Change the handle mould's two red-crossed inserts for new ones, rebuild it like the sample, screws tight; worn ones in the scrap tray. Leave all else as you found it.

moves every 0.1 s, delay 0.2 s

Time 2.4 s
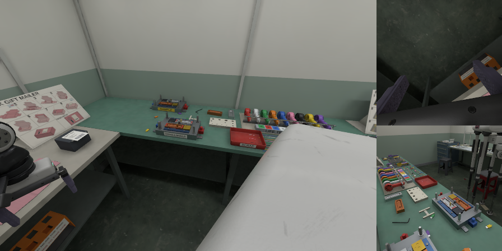C532 R402599301500600500430500428110e405554212 E454532

hold
R500497500
R500490500e500491500
R500482500e500482500
R500475500e500476500
R500473500e500475500
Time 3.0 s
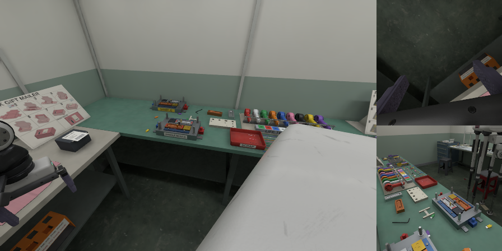C532 R402598301500600500430500428110e405554212 E454532

R500474500e500475500
R500480500e500477500
R500489500e499485499
hold
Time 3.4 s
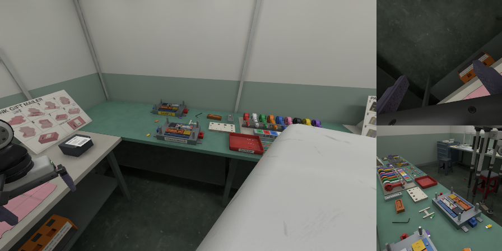C532 R402598301500600500430500428110e405554212 E454532

hold
hold
hold
hold
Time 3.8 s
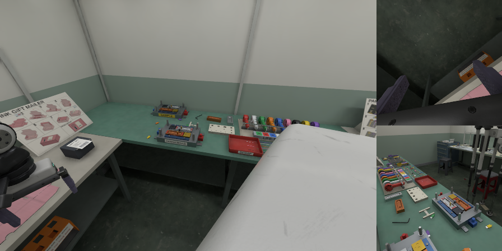C532 R402599301500600500430500428110e404555212 E454532

hold
B505497495
B513492487
B522486478
B530481469
B538476461
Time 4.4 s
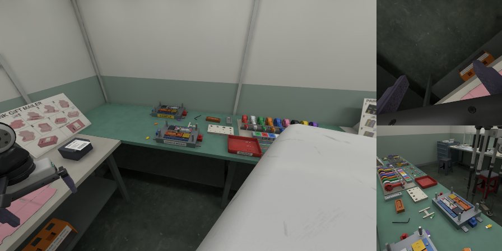C532 R402599301500600500430500428110e404555212 E454532

B545471454
B551467449
B555463444
B558461440
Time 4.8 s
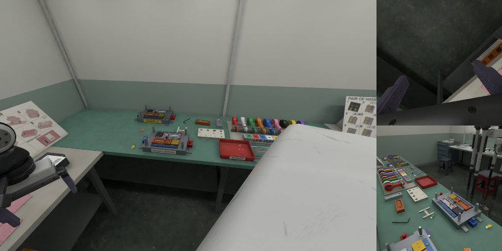C532 R402599301500600500430500428110e404555217 E454532

B560459438
B561459437
B561459437
B559460438
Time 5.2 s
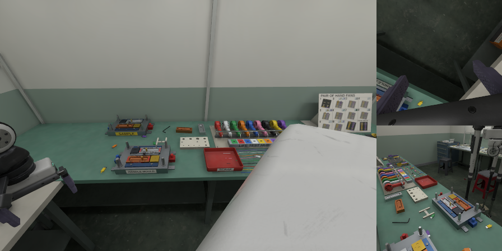C532 R402599301500600500430500428110e405554212 E454532

B556462442
B552465446
B547469452
B540473458
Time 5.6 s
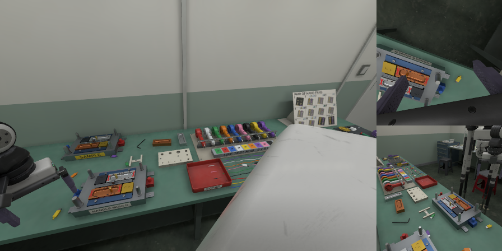C533 R402599301500600499430500428110e404554217 E454532

B533478466
B526484474
B517490483
B508495491
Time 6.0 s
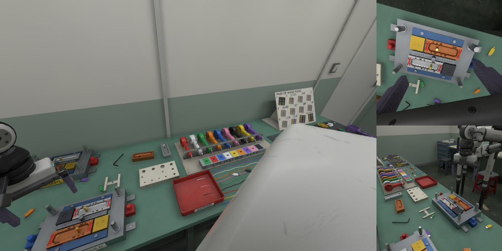C533 R402599301500600499430499428110e404554211 E454532

hold
hold
hold
hold
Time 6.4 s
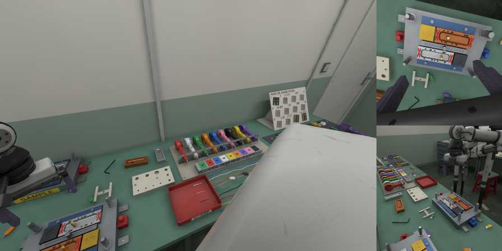C532 R402599301500600500430500428110e404554211 E454532

hold
hold
hold
E506505
E527522
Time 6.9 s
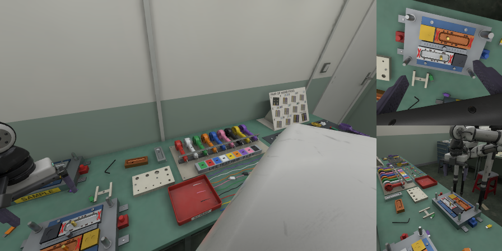C532 R402599301500600500430500428110e405554212 E454532

E557546
E583566
E590572
E573559
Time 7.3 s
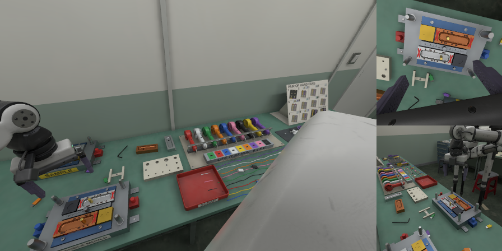C540 R415596317500600500419500441110e403551229 E463540

hold
hold
hold
hold
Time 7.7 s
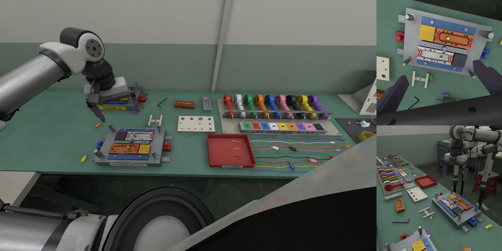C552 R440592337500600500407500463110e406547254 E478552

hold
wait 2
R499510502500503500460
R498522504500508500460
R496539507500514500460
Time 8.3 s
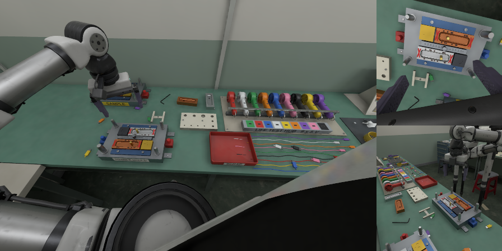C552 R440593338500600500407500464110e406548255 E478552

R494551509500518500500
R493559511500520500460
R494558511500520500460
R495546508501516500460
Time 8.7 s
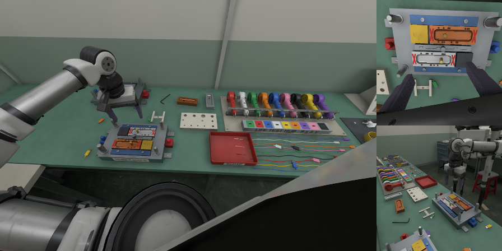C552 R438615342500600499400500490070e403559258 E478552

R496531505501511500460
R498515502500506500460
R499505501500502501468
R500500501
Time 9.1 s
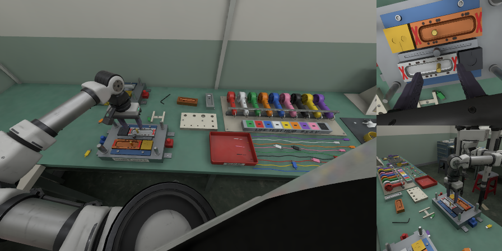C552 R437626343500600500400500504043e402568260 E478552

hold
hold
R500500500
hold
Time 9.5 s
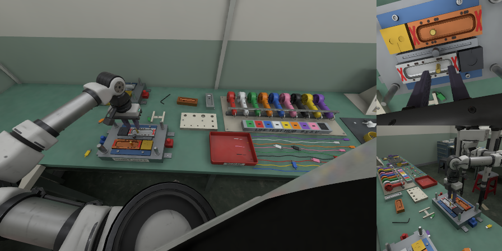C552 R437626344500600500400500504025e402567260 E478552

hold
R502509503500501499500
R503517506
R503523506
R501522503
R501514500
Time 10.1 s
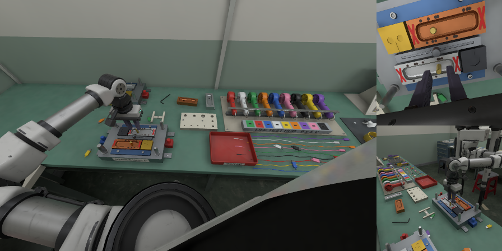C552 R438631345500600500400500505025e402570262 E478552

R500506500
R500500500500501500500
R500500500500501500474
hold
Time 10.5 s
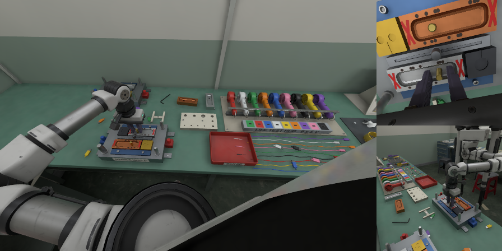C552 R438635346501600500400501506025e402572262 E478552

hold
hold
hold
hold
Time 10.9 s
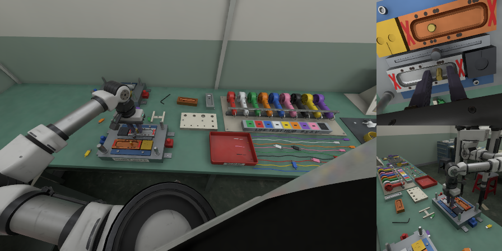C552 R438635345500600500400500506010e402572262 E478552

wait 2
R500496500
R500491500
R500486500
R502483501500499500500
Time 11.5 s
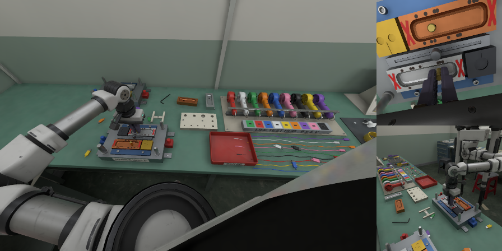C552 R438635345500600500400500506008e402571262 E478552

R511482508500494500500
R522484517500488500500
R538490529500482500500
R550496537500477500500
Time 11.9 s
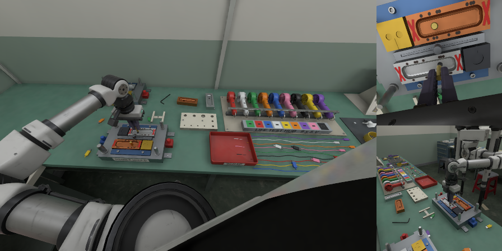C552 R441628348501600500400501501008e404568267 E478552

R557500542500475500500
R557500543500474500500
R557500542500474499500
R556500542500474499500
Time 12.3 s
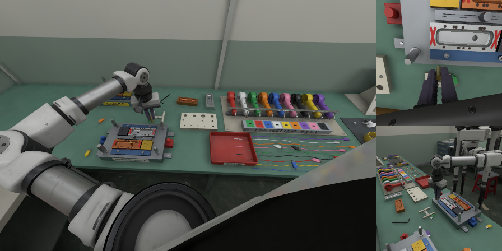C552 R463627364500600499406500465008e412565290 E478552

R556500542500474500500
R556500542501474500500
R557499541501474500500
R557499541501475500500
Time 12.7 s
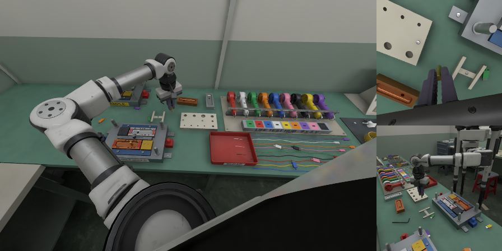C552 R486627381500600499425500434008e429565311 E478552

R556500542500475500500
R556500542500474500500
R556500542500474500500
R555501541501475500500
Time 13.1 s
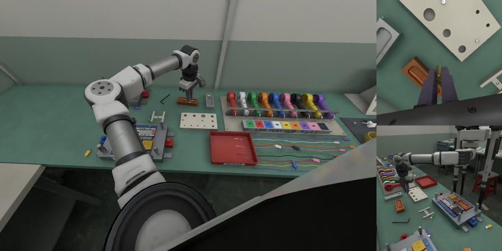C552 R509626398501600499453499412008e452565328 E478552

R550505538501476500500
R542510532501478500500
R526517521501483500500
R512521511501488500500
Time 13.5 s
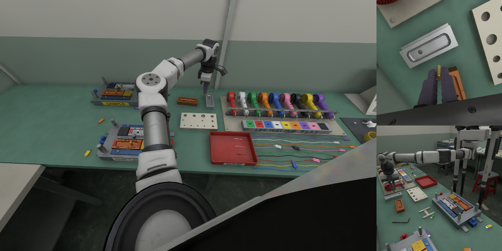C552 R530628413501600499484499401008e481569337 E478552

R501516505
R500506501500498500500
R499501500
hold
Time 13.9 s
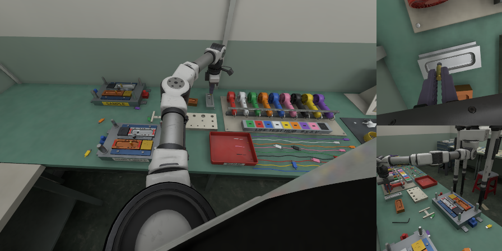C552 R533634416501600500495500400008e488572337 E478552

hold
hold
R497503500
R495506501
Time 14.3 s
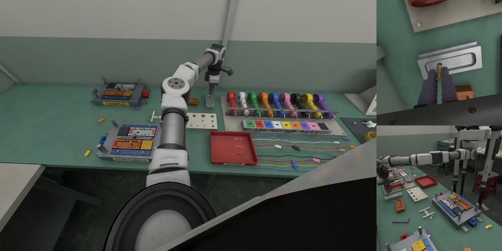C552 R533634416501600500495500400008e488572337 E478552

R496510501
R499512501
R500511500
R500508500
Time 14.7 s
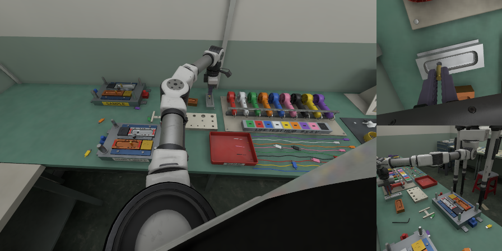C552 R531637416501600500495500400008e487574337 E478552

R499507500
R499507500
R500505500
hold
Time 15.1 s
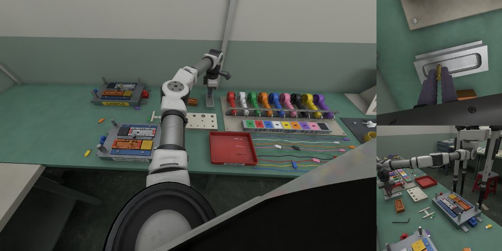C552 R531640416501600500495500400008e487576338 E478552

hold
R500506500
R500510500
R500514500
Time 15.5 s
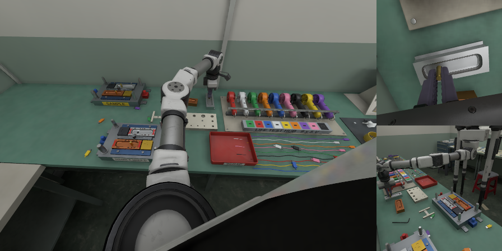C552 R532642416501600500495500400008e487576338 E478552

R499514501
R499512501500499500500
hold
hold
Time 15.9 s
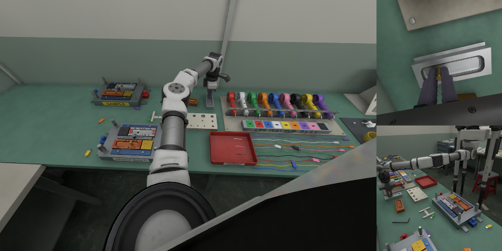C552 R532643417501600500496500400008e488577338 E478552

R499507500500500500500
R500503500500500500518
R499502500
hold
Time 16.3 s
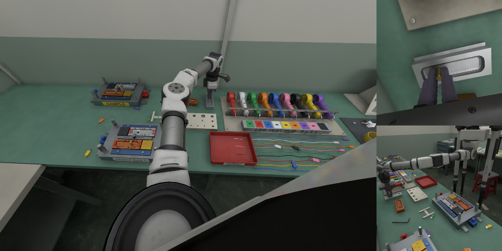C552 R532643416500600500496500400008e487577338 E478552

hold
hold
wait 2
R500502500
hold
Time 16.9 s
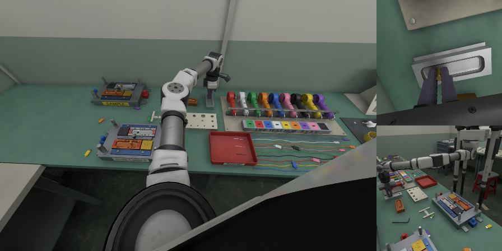C552 R531643416501600501496501400026e487577338 E478552

hold
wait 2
R501492499
R501480499
R500464500500497500500
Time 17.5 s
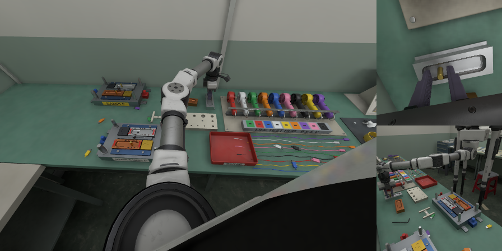C552 R531642416500600500496500400026e487576337 E478552

R497456498500492500500
R486457488500486500500
R472466475500482500500
R459480464500480500500
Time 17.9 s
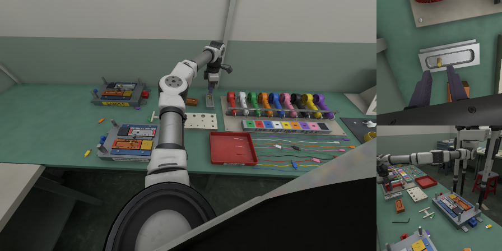C552 R530626414500600500506500400026e482568337 E478552

R453492458499479500500
R451499455499479499500
R451501455499479499500
R450501454499479500500
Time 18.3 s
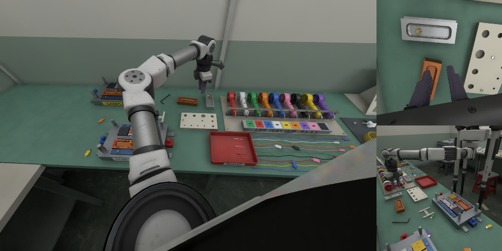C552 R512621399500600501534501406026e454561328 E478552

R450501454499479500500
R450501454499479500500
R450500455500479500500
R451500455500480500500
